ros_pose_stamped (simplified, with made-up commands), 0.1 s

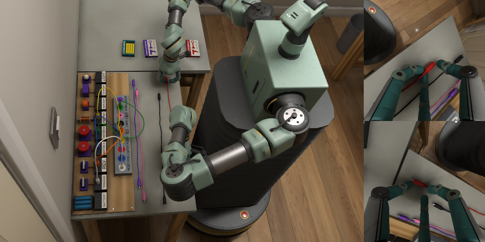R 339 -246 40, 0 -5 -100, 1 100 -5, 29, tips 0 -37 147, 13 7 146, -13 8 147. L 336 175 26, 2 43 -90, 4 90 43, 23, tips 0 37 147, 9 -5 147, -9 -5 147. Base. Camera 534 718 1297, -16 -51 -85, -99 10 12
right_pose: {position: {x: 0.3388, y: -0.2460, z: 0.0404}, orientation: {x: -0.003, y: -1.000, z: 0.024, w: 0.002}}
right_gripper: {position: 0.0292}
right_thumb: {thumb_x: 0.0000, thumb_y: -0.0372, thumb_z: 0.1467}
right_index: {index_x: 0.0134, index_y: 0.0074, index_z: 0.1462}
right_middle: {middle_x: -0.0130, middle_y: 0.0077, middle_z: 0.1465}
left_pose: {position: {x: 0.3355, y: 0.1745, z: 0.0258}, orientation: {x: 0.024, y: 0.975, z: 0.223, w: 0.006}}
left_gripper: {position: 0.0228}
left_thumb: {thumb_x: 0.0000, thumb_y: 0.0373, thumb_z: 0.1465}
left_index: {index_x: 0.0090, index_y: -0.0054, index_z: 0.1467}
left_middle: {middle_x: -0.0091, middle_y: -0.0053, middle_z: 0.1468}
base: {forward: 0.0000, left: 0.0000, turn_left: 0.000}

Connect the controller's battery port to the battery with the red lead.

right_pose: {position: {x: 0.3388, y: -0.2459, z: 0.0405}, orientation: {x: -0.004, y: -1.000, z: 0.024, w: 0.002}}
right_gripper: {position: 0.0293}
right_thumb: {thumb_x: 0.0000, thumb_y: -0.0374, thumb_z: 0.1467}
right_index: {index_x: 0.0131, index_y: 0.0078, index_z: 0.1462}
right_middle: {middle_x: -0.0132, middle_y: 0.0077, middle_z: 0.1466}
left_pose: {position: {x: 0.3350, y: 0.1737, z: 0.0281}, orientation: {x: 0.024, y: 0.947, z: 0.321, w: 0.006}}
left_thumb: {thumb_x: 0.0000, thumb_y: 0.0372, thumb_z: 0.1466}
left_index: {index_x: 0.0094, index_y: -0.0057, index_z: 0.1466}
left_middle: {middle_x: -0.0095, middle_y: -0.0057, middle_z: 0.1467}
base: {forward: 0.0001, left: 0.0001, turn_left: 0.000}
